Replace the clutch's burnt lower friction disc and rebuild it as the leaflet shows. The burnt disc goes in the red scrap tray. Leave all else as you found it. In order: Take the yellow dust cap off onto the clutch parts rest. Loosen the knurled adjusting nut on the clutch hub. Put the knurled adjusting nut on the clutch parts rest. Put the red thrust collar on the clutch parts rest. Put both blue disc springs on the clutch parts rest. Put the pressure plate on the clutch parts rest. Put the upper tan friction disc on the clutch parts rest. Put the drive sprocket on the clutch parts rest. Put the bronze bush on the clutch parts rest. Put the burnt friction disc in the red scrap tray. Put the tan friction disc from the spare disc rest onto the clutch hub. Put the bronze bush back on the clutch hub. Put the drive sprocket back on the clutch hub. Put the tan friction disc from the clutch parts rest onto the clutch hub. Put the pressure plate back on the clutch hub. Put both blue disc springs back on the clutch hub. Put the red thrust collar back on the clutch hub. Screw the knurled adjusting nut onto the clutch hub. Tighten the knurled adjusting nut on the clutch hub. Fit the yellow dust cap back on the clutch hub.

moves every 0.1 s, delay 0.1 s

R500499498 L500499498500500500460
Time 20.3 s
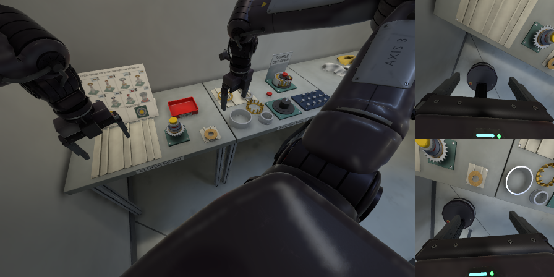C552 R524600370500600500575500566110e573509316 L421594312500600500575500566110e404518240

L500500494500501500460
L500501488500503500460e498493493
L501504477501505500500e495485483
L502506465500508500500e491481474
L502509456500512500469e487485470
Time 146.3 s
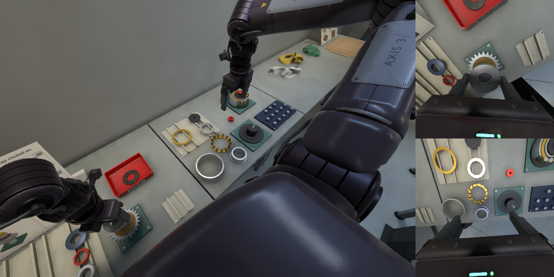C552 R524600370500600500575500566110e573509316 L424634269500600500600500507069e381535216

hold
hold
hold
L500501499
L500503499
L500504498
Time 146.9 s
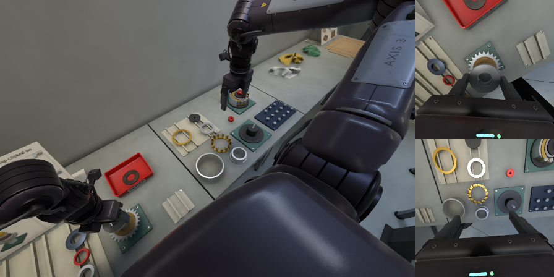C552 R524600370500600500575500566110e573509316 L423635269500600500600500507069e381536216

L500507498
L500517499
L500526499
L500527499
L500524498500500500517
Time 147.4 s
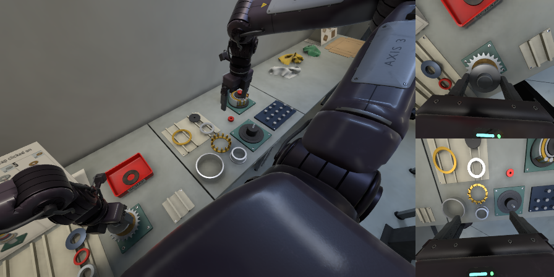C552 R524600370500600500575500566110e573509316 L423644268500600500600500507069e381542219

L500514498
L500505499
hold
hold
hold
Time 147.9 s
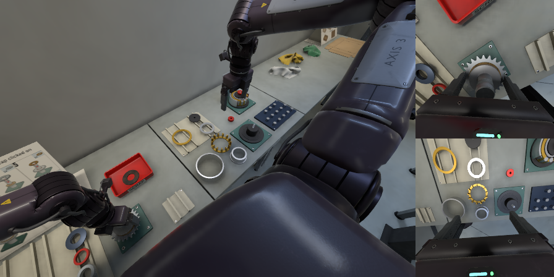C552 R524600370500600500575500566110e573509316 L423650269500600500600500507086e381545220

hold
hold
L500489498e501491500
L500478498
L500466498
L498459498500500500496
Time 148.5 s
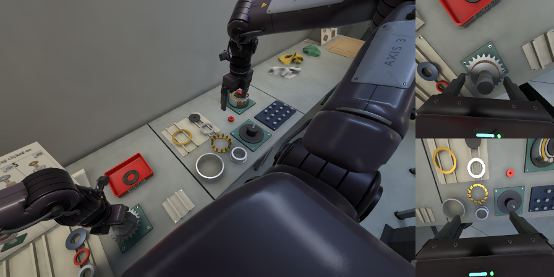C552 R524600370500600500575500566110e573509316 L423641268500600500600500507086e381539217

L488466496
L476480493
L463494490e494496473
L453505488e494500471
L451513487e495506475
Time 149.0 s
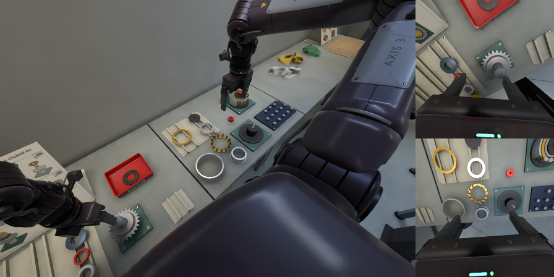C552 R524600370500600500575500566110e573509317 L408632265500600500600500507082e378534203

L454518488e496509480
L457523489e497511487
L460527490e497512490
L466530491e498514498
L472532492e498514500
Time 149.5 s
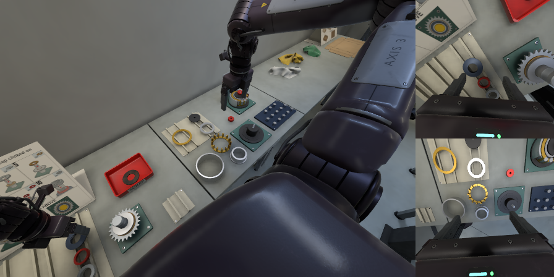C552 R524600370500600500575500566110e574509317 L383648260500600499600500507082e377540196

L481530495e498517502
L489525496e499520504
L496517498
L499510499
L500504499
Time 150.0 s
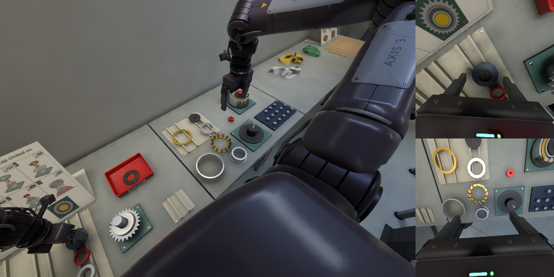C552 R524600370500600500575500566110e574509317 L379658259500600500600500507082e376548197

hold
hold
L501506499
L501512499500500500472
Re497500502 L500510499e500510503
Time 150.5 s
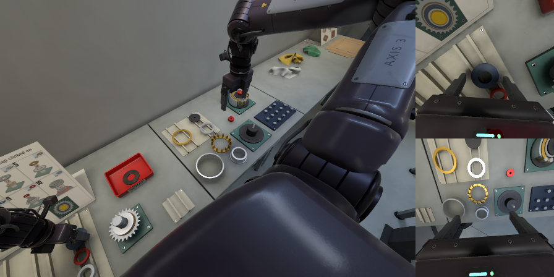C552 R524600370500600500575500566110e574509317 L379661259500600500600500506082e376550198

L500505499e500508501
Le501502502
hold
hold
L500500498500500500490
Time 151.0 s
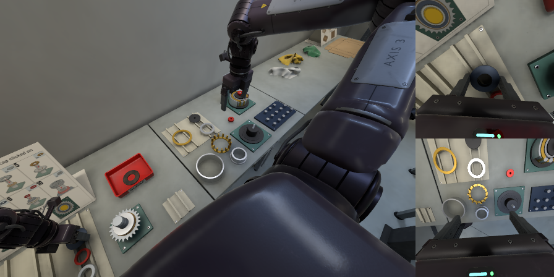C552 R524601370500600500576500566110e574509317 L379664259500600500600500507064e376552198

L500499499501500500490
L500498499
L500493499500500500500
L501485499
L505473500
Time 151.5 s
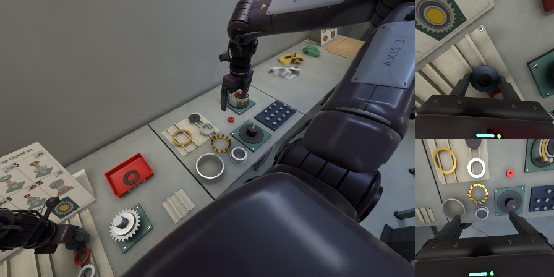C552 R524601370500600500575500566110e574509317 L379659259500600500600500507064e376550196

L511464501
L520461503
L528463505e501484503
L534468507e502484511
L538472508
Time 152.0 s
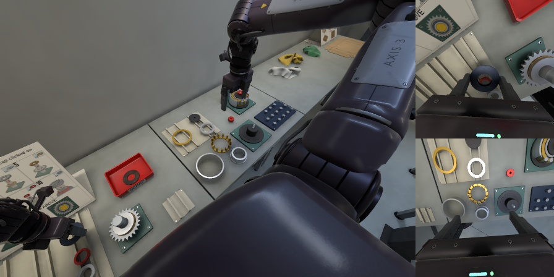C552 R524600370500600500575500566110e574509317 L393639262500600500600500507064e377542195

L541476508
L542481508e504487523
L544486508e506483528
L543489508e508488531
L538497507e507498529
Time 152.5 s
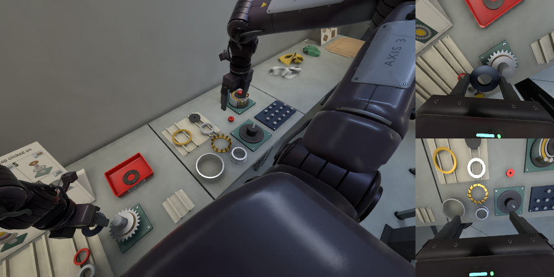C552 R524600370500600500575500566110e573509317 L414631266499600500600501507064e379535208

L530504506e506503525
L518507503
L507507500
L502505498
hold
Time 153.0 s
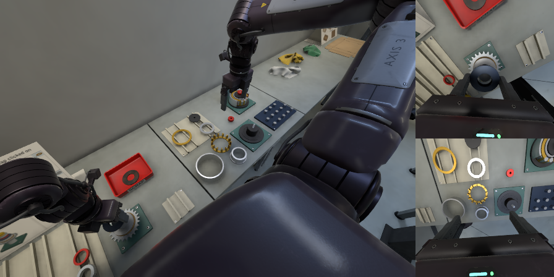C552 R524600370500600500575500566110e573509316 L423634268500600500600500507064e381536215

hold
hold
L500501499
L499503499
L499504499
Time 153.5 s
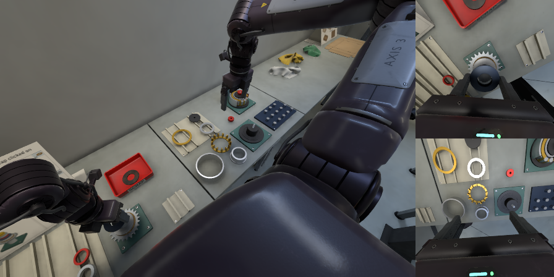C552 R524600370500600500575500566110e573509316 L423635268500600500600500507064e381537215

L500507498
L500515498
L500522499
L500522499
L500519498500500500518
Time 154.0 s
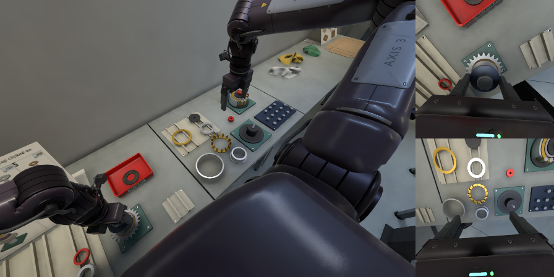C552 R524600370500600500575500566110e573509316 L423644268500600500600500507064e381542218

L500511499
L500504499
L500501498
L500500498
hold
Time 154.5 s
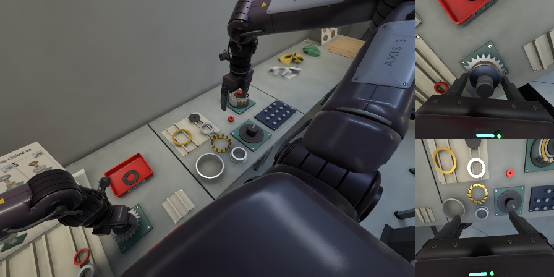C552 R524600370500600500575500566110e573509316 L423647268500600500600500507082e381545218

hold
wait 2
L500492499
L500483499e501488499
L500471498e501482496
L499463497500500500480e500479491
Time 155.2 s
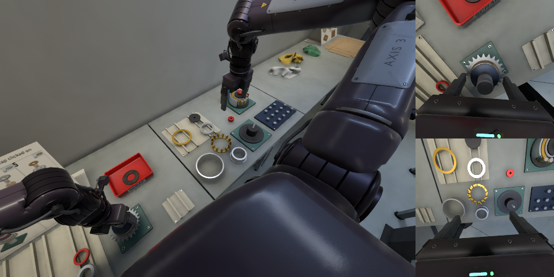C552 R524600370500600500575500566110e574509316 L423642268500600500600500507082e381540217

L491467492
L481477485
L469492477500500500500
L460506471
L458517470
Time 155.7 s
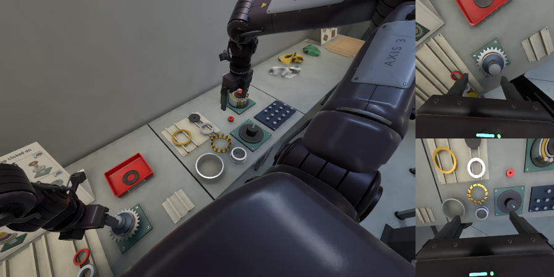C552 R524600370500600500575500566110e573509316 L413631261500600500600500507062e377536199

L460525472e497512465
L465532475e499513474
L470537478
L477540483e499524488
L484538488
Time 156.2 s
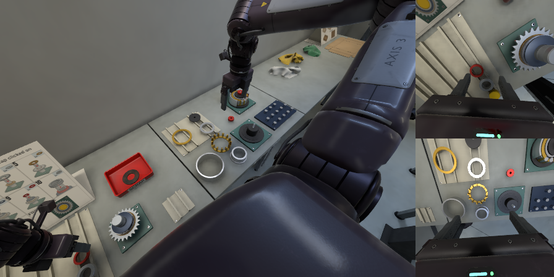C552 R524600370500600500575500566110e573509317 L393647248500600500600500507062e377545185

L492529493
L497518497
L500508499
hold
hold
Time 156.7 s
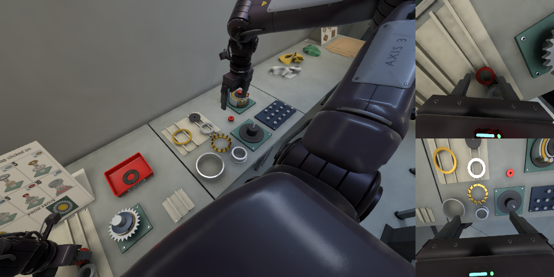C552 R524599370500600500575500566110e574509316 L390659246500600500600500507062e377549185

hold
L501505499
L501510499500500500472
L500509499
L500504499
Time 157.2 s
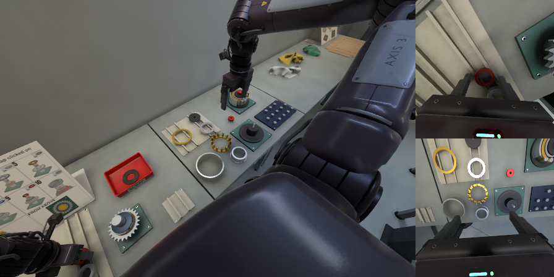C552 R524599370500600500575500566110e573509317 L390661246500600500600500507062e376550186

hold
hold
L500499499501500500490
L500500499501500500490
L500499499500500500490
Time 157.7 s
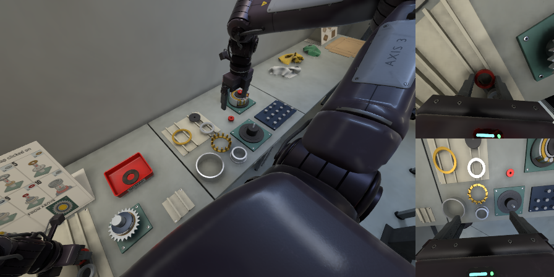C552 R524599370500600500575500566110e573509316 L390662246500600500600500507044e376551186

L501493499
L501485500
L503473501
L508462503
L516457509e500482505
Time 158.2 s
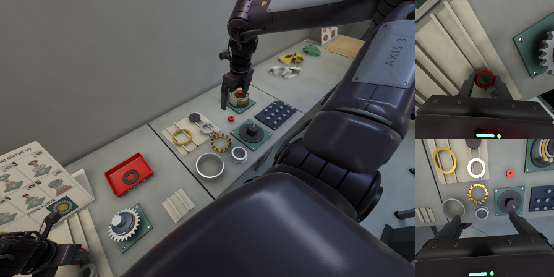C552 R524599370500600500575500566110e574509316 L391653247500600500600500507044e377547183

L523459514e500481517
L529463519
L535468523
L539474525e504480543
L540481526e507478547
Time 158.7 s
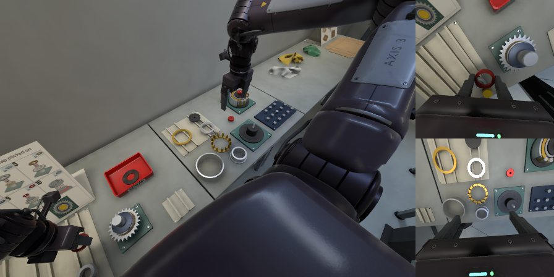C552 R524600370500600500575500566110e573509317 L409632259500600500600500507044e377537197

L539492525e508489545
L534503522e508500540
L522509514
L509511505
L502507500
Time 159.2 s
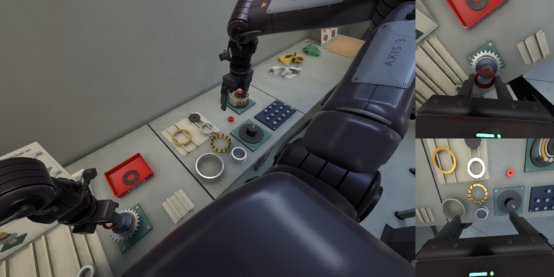C552 R524600370500600499576500566110e573509316 L423633268500600500600500507044e381536215

hold
hold
hold
L500501499
L500504499
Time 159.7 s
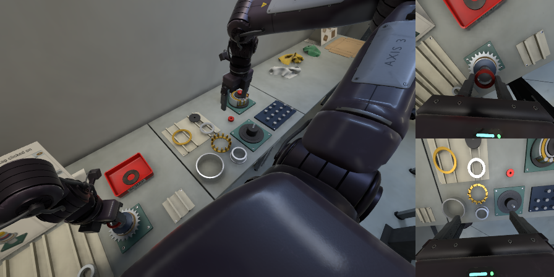C552 R524600370500600500575500566110e573509317 L423634269500600500600500507044e381537215

L500506499
L500507498
L500511498
L500516499
L500516499
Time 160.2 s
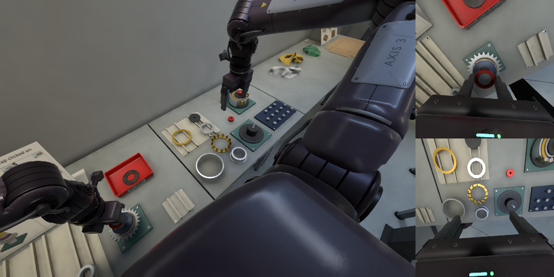C552 R524600370500600500575500566110e573509317 L423639269500600500600500507044e381540217

L500514499500500500518
L500508499
L500503499
hold
L500500498
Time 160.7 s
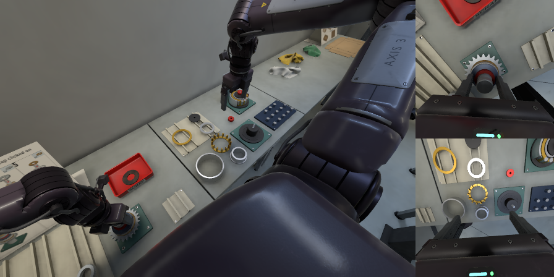C552 R524600370500600500575500566110e573509316 L423644269500600500600500507062e381542218

hold
hold
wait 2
L500494499
L500487498
L500478498e501486497
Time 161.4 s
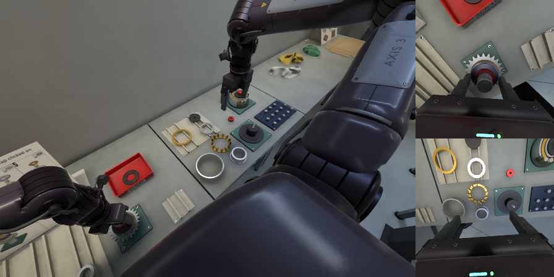C552 R524600370500600500575500566110e573509316 L423642269500600500600500507062e381541217

L499471497500500500506e501482494
L495471492e498484486
L490478484
L483489473
L477500465
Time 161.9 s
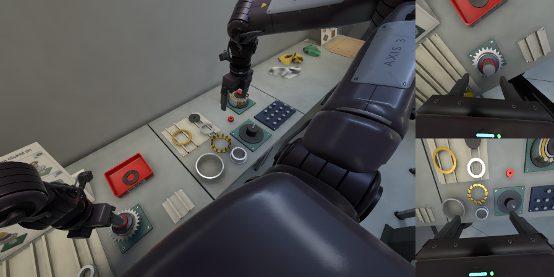C552 R524600370500600499575500566110e573509316 L417630260500600500600500507068e379535206

L475509462
L475516463e497510458
L477522465e499512460
L479525468e501515463
L481531471e502516470
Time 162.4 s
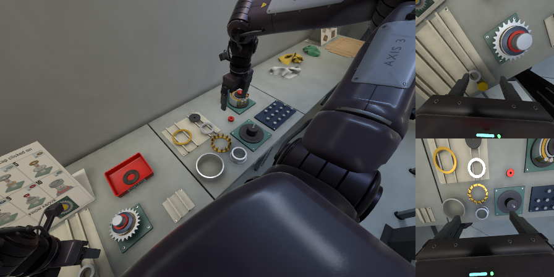C552 R524600370500600500575500566110e573509317 L405641242500600500600500507068e377541182

L484535475e502518476
L488534482e502521484
L492530488e501519492
L497522494e500514499
L500513498e500509502
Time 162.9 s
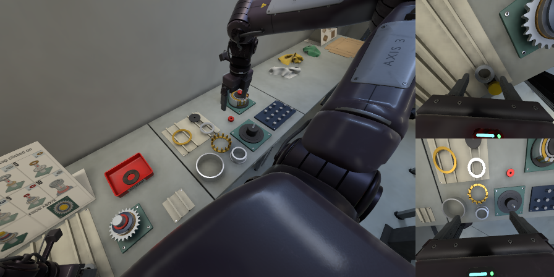C552 R524600370500600500575500566110e574509317 L400657235500600500600500507068e378551174

L500506499
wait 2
L501499499
hold
L501499500
hold
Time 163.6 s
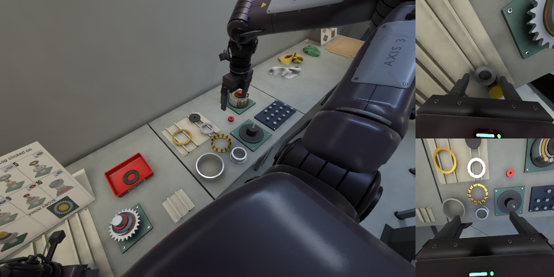C552 R524600370500600500575500566110e573509317 L400658235500600500600500507068e378552174

hold
hold
L501503499
L501507499
L500509498
L500509498500500500472
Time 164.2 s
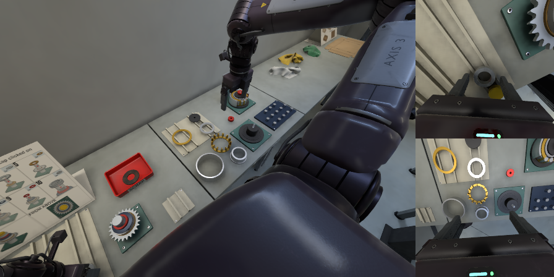C552 R524600370500600500575500566110e573509317 L400661235500600500600500507068e378553175

L500506499
L501503499
L501501499
hold
L500500499501500500490
